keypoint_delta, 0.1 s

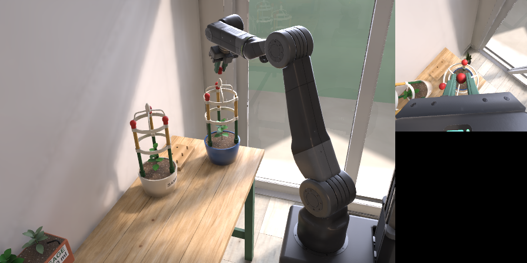R 56 541 1394, -19 88 44, 92 0 40, 22. Base. Camera 988, -4 52 86, 100 7 0

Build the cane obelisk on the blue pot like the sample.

R537514477517501504478501488
